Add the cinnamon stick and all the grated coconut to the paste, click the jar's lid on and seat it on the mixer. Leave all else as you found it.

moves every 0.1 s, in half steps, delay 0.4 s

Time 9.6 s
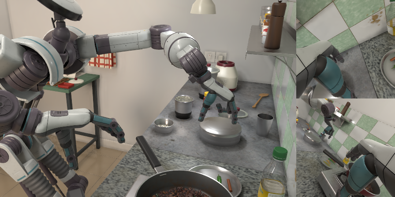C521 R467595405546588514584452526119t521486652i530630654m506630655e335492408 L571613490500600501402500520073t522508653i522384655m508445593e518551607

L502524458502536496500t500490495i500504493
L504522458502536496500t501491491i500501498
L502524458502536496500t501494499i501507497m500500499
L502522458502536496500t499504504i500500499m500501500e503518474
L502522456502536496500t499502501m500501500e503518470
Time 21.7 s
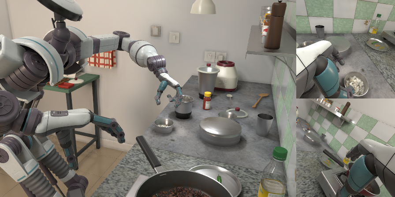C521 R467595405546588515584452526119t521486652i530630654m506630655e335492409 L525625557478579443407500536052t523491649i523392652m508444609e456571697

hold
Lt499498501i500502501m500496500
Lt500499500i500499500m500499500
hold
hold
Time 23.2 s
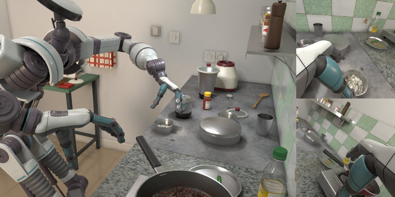C521 R467595405546588514584452526119t521486652i530630654m506630655e335492409 L525630554478579443407500536119t522513652i530373654m506371655e459573696

L495524486t499492501i500504500m500505500
L495520488t500489501i500507500m500508500
L498510494t500489501i500506499m500511500
Lt500494501m500511500
L500500500t500507499i500505499m500511500
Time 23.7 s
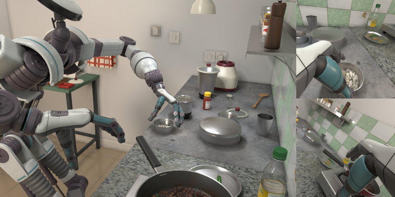C521 R467595405545588514584452526119t521486652i530630654m506630655e335492408 L522643546478579443407500536119t522512652i530374655m506371655e465580691

Li500508500m500511500
Li500510500m500511500
Li500511500m500511500
Lt500501500i501511500m500505500
Li501504500m500505500
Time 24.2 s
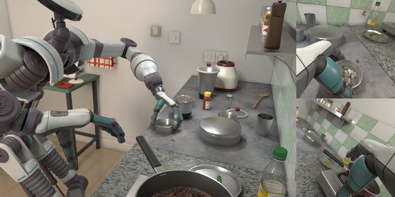C521 R467595405545588515584452526119t521486652i530630654m506630655e335492408 L521646545478579443407500536096t521501654i529384655m506386655e466582690

Lt500494502i500501500m500501500
Lt500481504i499506500m500504499
Lt501472504i499513499m500506498
Lt501472503i500517498m500509498
Li500519498m501510498
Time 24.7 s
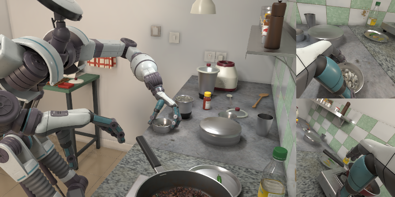C521 R467595405546588515584452526119t521486652i530630654m506630655e335492408 L521646545478579443407500536093t521511653i530397655m506399655e466582690

L500498500t500475502i500518498
L500486500i500519498
L500470500
L506452504
L512438509504502498500
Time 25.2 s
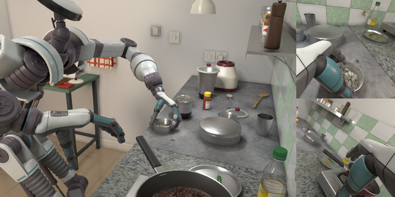C521 R467595405546588515584452526119t521486652i530630654m506630655e335492408 L521646545478579443407500536085t522502655i530396655m505399654e466582690

L529424523510506496500
L546416536514508493500e498444506
L554416548516508491500e496446504
L557420555516508491500e492454506
L557430563518510491500
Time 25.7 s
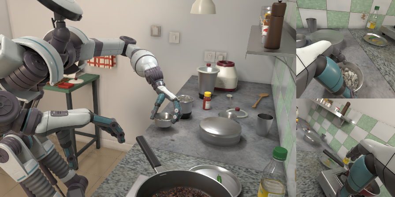C521 R467595405546588515584452526119t521486652i530630654m506630655e335492408 L523636546478580444407500536084t522502655i530396655m506399654e465578691

L555438572520510491500
L556452582520510491500
L554464588520510491500
L554478590520512489500e484484509
L552490590520512489500
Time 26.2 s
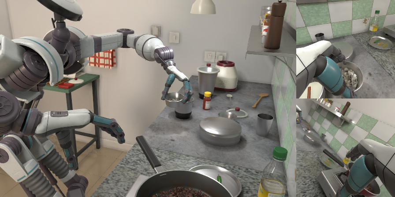C521 R467596405545588515584452526119t521486652i530630654m506630655e335492408 L536615560481588457410502544084t522502655i530396655m506399654e464565693

L550502588522510489500
L546512580522510489500
L537510558518508491500
L524508537512506495500
L511504518
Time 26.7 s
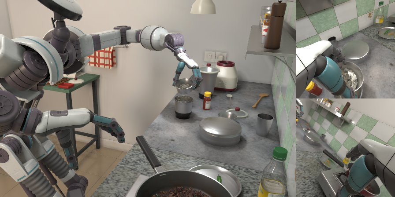C521 R467595405546588515584452526119t521486652i530630654m506630655e335492408 L551607584486596475415502553084t522502655i530396655m506399654e459561695

L504500504502500498500
hold
hold
hold
hold
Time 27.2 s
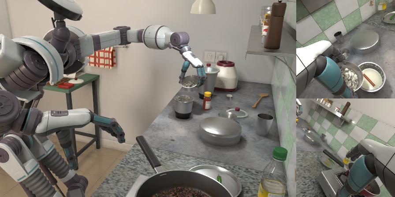C521 R467595405545588514584452526119t521486652i530630654m506630655e335492408 L560609599491599488419500559084t522502655i530396655m506399654e459562695

hold
L496502498506500496500
L494502496514500491500
L492504492519500487500
L489504488525500481500e506486496
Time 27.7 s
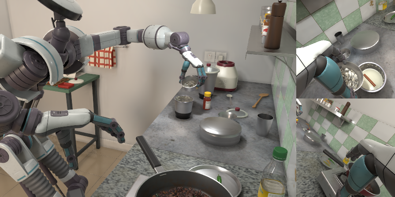C521 R467595405546588515584452526119t521486652i530630654m506630655e335492408 L560609598492599489419500559084t522502655i530396655m506399654e459562696

L489504488529500477500e506482496
L489502488531500477500e514492491
L489502486533500478500e520494489
L489502486533500478500e523492485
L489500482531502477500
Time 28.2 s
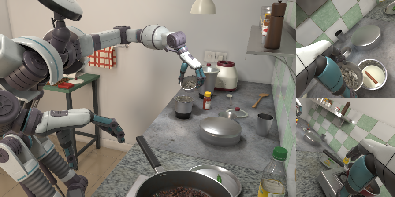C521 R467596405545588514584452526119t521486652i530630654m506630655e335492408 L559611598502600502419500559084t522502655i531396655m506399654e459560695

L487506483531502477500
L489508484529500481500
L491502486527500481500
L491500486525500483500
L489500486525500483500e533494476
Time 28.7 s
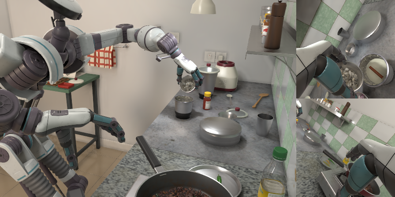C521 R467595405546588514584452526119t521486652i530630654m506630655e334492407 L557611595523592531419500559084t522502655i531396655m506399654e464558692

L489498486525500483500e535492472
L489498486525500483500
L491496486523500483500
L489502486523500485500
L491502486525500483500
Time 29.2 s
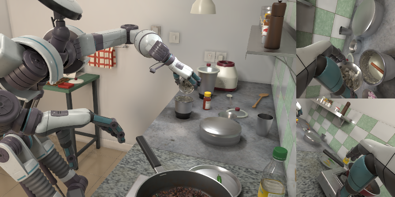C521 R467596405545588514584452526119t521486652i530630654m506630655e335492408 L555611593538576552419500559084t522502655i531396655m506399654e472558687

L491502486525500483500
L489502486523500483500e536498462
L489504486523500483500
L491506486525500483500
L491508486525498483500
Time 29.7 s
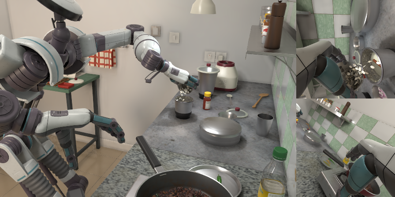C521 R467595405545588514584452526119t521486652i530630654m506630655e335492409 L553610590549556567419500559084t522502655i531396655m506399654e481558679

L491506486523498483500
L491506488523500485500
L494506492519500487500
L494504494514500491500e519496473
hold
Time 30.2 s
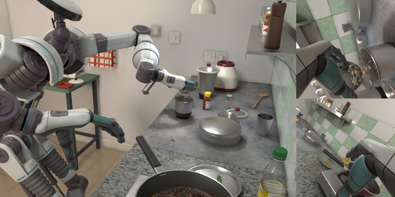C521 R467595405545588514584452526119t521486652i530630654m506630655e335492408 L551610587556531577419500559084t522502655i531396655m506399654e491560669

L500500498502500498500
hold
hold
hold
L502498504494500504500
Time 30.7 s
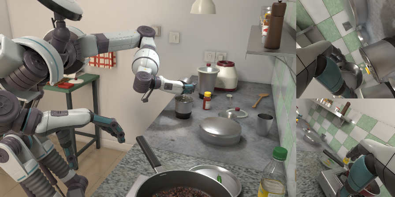C521 R467595405546588514584452526119t521486652i530630654m506630655e335492408 L549610585558514580419500559084t522502655i531396655m506399654e496560662

L504496506488500509500
L506494510481500515500
L509492514475500519500
L511492516471500521500
L511492516469500521500
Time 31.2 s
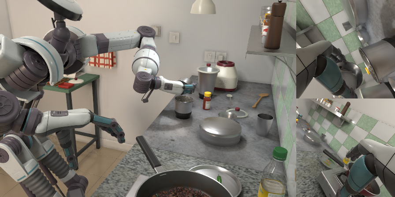C521 R467596405545588515584452526119t521486652i530630654m506630655e335492408 L550611585558516580419500559084t522502655i531396655m506399654e496560663

L511494518469500521500e454488546
L513496517469500521500
L513496517469500523500
L513500517467500524500
L513500517467500522500
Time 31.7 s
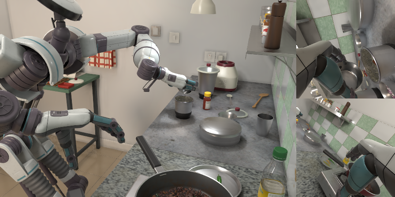C521 R467595405546588515584452526119t521486652i530630654m506630655e335492408 L552610588553543573419500559084t522502655i531396655m506399654e487559674

L513500519467500522500
L511498518469500521500
L509496514469500521500e463496526
L498488498467500522500e469492521
L487478481467496522500
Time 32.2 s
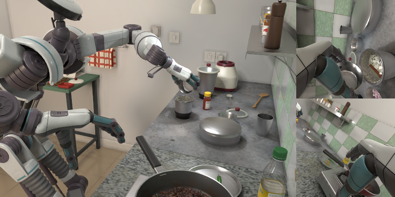C521 R467596405546588515584452526119t521486652i530630654m506630655e335492408 L554611592540572556419500558084t522502655i531396655m506399654e475558684

L474474463469494519500
L468474451469492519500
L465486446467492520500
L465496444467492520500
L463508444467492520500e502506500
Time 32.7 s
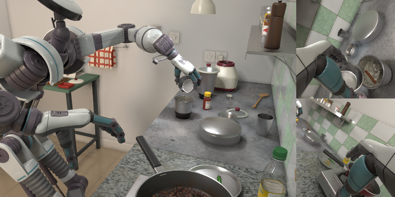C521 R467596405546588515584452526119t521486652i530630654m506630655e335492408 L554609591523592532418500557084t522502655i531396655m506399654e467557690

L463518442467492520500e502508500
L463528442467492518500e500518502
L463536442467492518500e498524504
L459552444467492518500
L459556446467492518500
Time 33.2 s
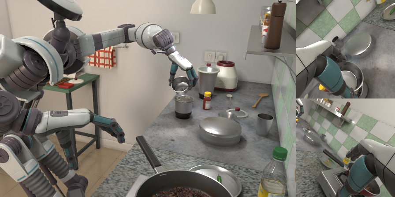C521 R467596405545588515584452526119t521486652i530630654m506630655e335492408 L543606575504600504414501551084t522502655i531396655m506399654e467558690

L460564448467492518500
L460568452465492516500
L458576456465492516500e486548507
L456578460467492516500e488548503
L465574470474494511500e490546502
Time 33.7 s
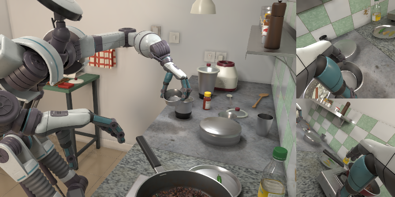C521 R467596405545588515584452526119t521486652i530630654m506630655e335492408 L532617558488596473410501544084t522502655i531396655m506399654e468565690

L477568483482496507500
L488554493
L496538498
L498528500
L498522500t500481502i499514499m500508499
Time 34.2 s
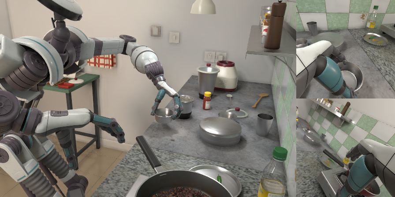C521 R467596405545588515584452526119t521486652i530630654m506630655e335492408 L522635546479581446407500537084t522502655i531396655m506399654e466577691

L500512500t500494501i500505500m500503500
Lt500501500i500499500m500499500
hold
Li500499500m500499500
Lt500499500m500499500
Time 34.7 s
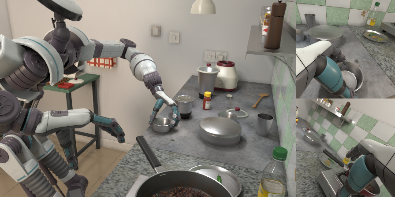C521 R467595405545588515584452526119t521486652i530630654m506630655e335492408 L520645545478579443407500536084t522502655i530396655m506399654e465583690

Lt500501500i500498500m500497500
Lt500506499i500491500m500491500
Lt500508498i499483500m500485500
Lt500507498i499484500m500485500
Lm500488500
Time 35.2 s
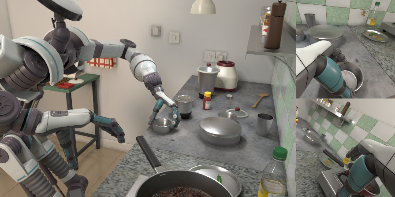C521 R467595405546588515584452526119t521486652i530630654m506630655e335492408 L520646545478579443407500536090t522505654i531393655m506396655e465583690

Li500499500
Li500501500
hold
hold
Lt500499500
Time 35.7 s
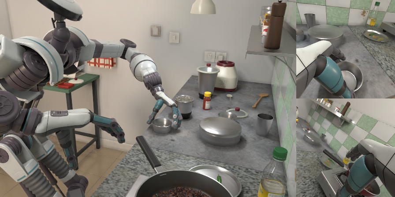C521 R467595405546588515584452526119t521486652i530630654m506630655e335492408 L520646545478579443407500536116t522513652i530375655m506379655e465583690

hold
Lt500498501
Lt500498501
Lt500497501
Lt500497501
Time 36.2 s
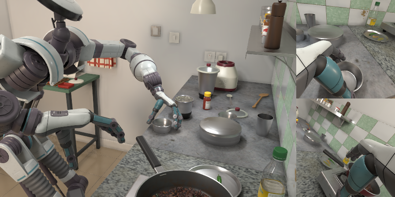C521 R467595405546588515584452526119t521486652i530630654m506630655e335492408 L520646545478579443407500536117t522513652i530376655m506376655e465583690

Lt500497501
hold
hold
hold
hold
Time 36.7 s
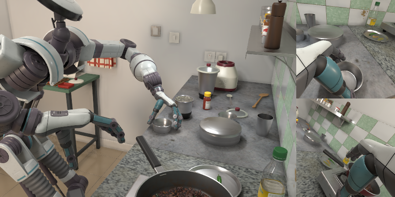C521 R467595405546588515584452526119t521486652i530630654m506630655e335492408 L520646545478579443407500536114t522510653i530376655m506376655e465583690

hold
hold
hold
hold
hold
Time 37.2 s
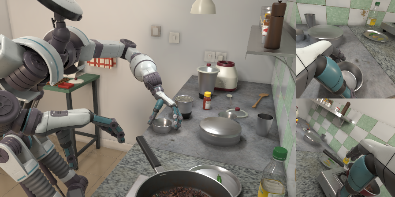C521 R467595405546588515584452526119t521486652i530630654m506630655e335492408 L520646545478579443407500536112t522508654i530376655m506376655e465583690

L502486508t500504499i500496500m500495500
L507468520t500505499i500495499m500494500
L511450530
L514440535e475458521
L516434539e473458519
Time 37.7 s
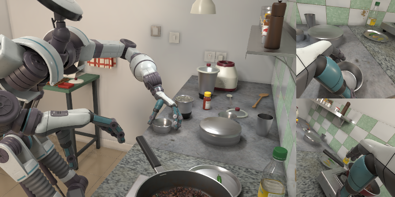C521 R467595405546588515584452526119t521486652i530630654m506630655e335492408 L520646545478579443407500536112t522508654i530376655m506376655e465583690

L520434539t500495501i500501501m500501500e473462519
L534438536504498502500t500492501i500504501m500505500
L550440536508494500500t500489501i500507501m500508500
L570446535512490499500t500489500i500509500m500510499
L584456532516488499500t499489500i500511500m500511500
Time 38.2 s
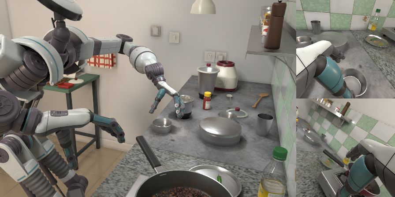C521 R467595405546588515584452526119t521486652i530630654m506630655e335492408 L523632553478579443407500536119t522513652i530371654m506371655e459575695

L593464530518488497500t499489500i500510500m500511500
L596472532520486497500t500489500i500510500m500511500e543478474
L598480534520486497500t500489500i500511500m500511500e545476472
L600488533520486497500t500489500i500511500m500511500e547480468
L600498533520484497500t500491500i500511500m500511500e546486466
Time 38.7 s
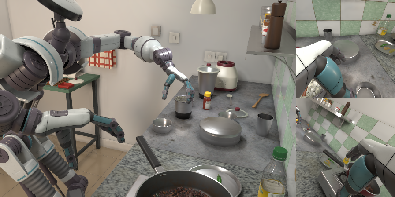C521 R467595405546588514584452526119t521486652i530630654m506630655e335492408 L539617563482583448405498530095t522498653i530382655m506382654e460568695

L600502533520484495500t500491500i500511500m500511500e546486464
L598514532520486497500t500492500i500511500m500511500e548490462
L600516531520486497500t500500499i500502500m500501500
L600520533522484495500t501491498i500507499m500504499
L598524534522484495500t500501500i500502500m500502500
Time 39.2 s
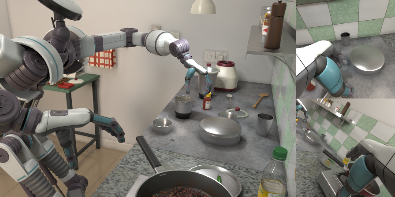C521 R467595405546588514584452526119t521486652i530630654m506630655e334492408 L566612572489591461402495517062t521482653i530399655m506399655e472563687

L596528532520486495500t500498501i500504500m500505500e552496448
L596528532520486495500t500495500i500505500e550494446
L598530532520486495500t500500501i500501500m500501500e549500442
L596532532520486495500t499500500e549504438
L589534530520486495500t500502500e547506436
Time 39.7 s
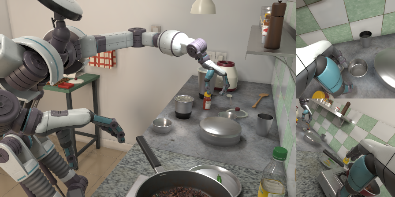C521 R467595405545588514584452526119t521486652i530630654m506630655e335492408 L593617582494597477400495502043t522473652i530410654m506408654e485562675

L583526526518488495500e541504438
L563520519514492495500
L539514512510494496500
L518506507
hold
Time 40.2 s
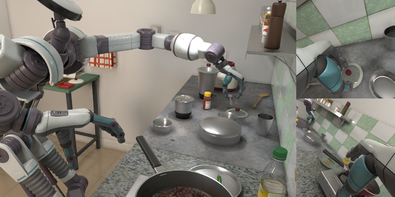C521 R467595405545588514584452526119t521486652i530630654m506630655e335492408 L618625592498600493401497489042t521473653i530411655m506411654e499562659

L500502500
hold
hold
hold
hold
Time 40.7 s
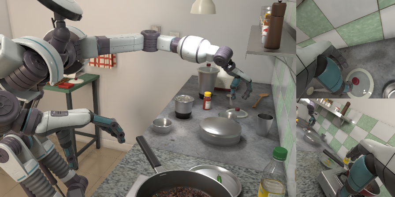C521 R467595405545588514584452526119t521486652i530630654m506630655e335492408 L628628595500600499401499484042t521473653i530411655m506411654e504563651

hold
hold
hold
hold
L500516498
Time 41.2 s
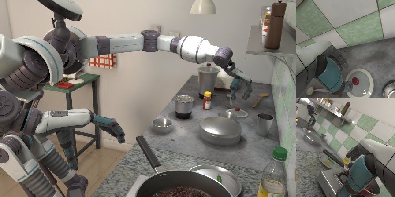C521 R467596405546588515584452526119t521486652i530630654m506630655e335492408 L628628595500600500401500485042t521473653i530411655m506411654e504563651

L498530498
L498540498
L498540498
L498540498
L498534498t500498500i500502500m500501500e504508496
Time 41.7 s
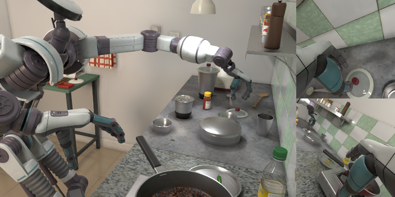C521 R467595405546588515584452526119t521486652i530630654m506630655e335492408 L628629595500600500401500485042t521473653i530411655m506411654e504563651

L500526498t500495500i500505500m500505500
L500522500t500492500i500508500m500508500
Lt500490500i500510500m500511500
L500504500t500490500i500510500m500511500
Lt500496499i500504499m500501499
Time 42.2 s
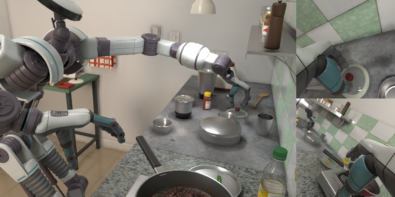C521 R467596405545588514584452526119t521486652i530630654m506630655e335492408 L628640594500600500401500485041t521473653i530412655m506411654e504568650

Lt500502500i500501500m500501500
Lm500502500
L500494500t500494499i500505499m500503500
L500480500t501487497i500509498m500504499
L496458502t502481495i500512496m500505498
